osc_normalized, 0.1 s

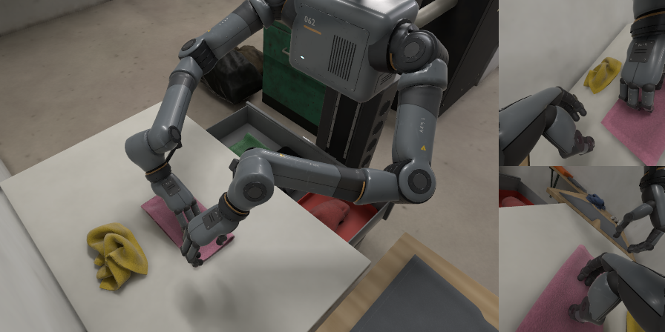R 618 -30 145, 0 2 -100, 1 100 2, 46, tips 17 15 123, 26 78 125, 6 79 124, -15 79 121. L 660 126 235, 1 -1 -100, -94 34 -1, 40, tips 17 -18 123, 26 -75 124, 6 -75 124, -15 -76 121. Base. Camera 872 490 953, -46 -49 -74, -73 69 0

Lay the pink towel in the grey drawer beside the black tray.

[0.000, 0.000, 0.000, 0.000, 0.000, 0.000, 0.02, 0.000, 0.000, 0.000, -0.001, 0.007, 0.000, 0.000, 0.000, 0.000, 0.000, 0.000, 0.000, 0.000, 0.000, 0.000, 0.000, 0.000, 0.000, 0.16, 0.000, 0.000, 0.000, 0.000, 0.000, 0.000, 0.000, 0.000, 0.000, 0.000, 0.000, 0.000, 0.000, 0.000, 0.000]
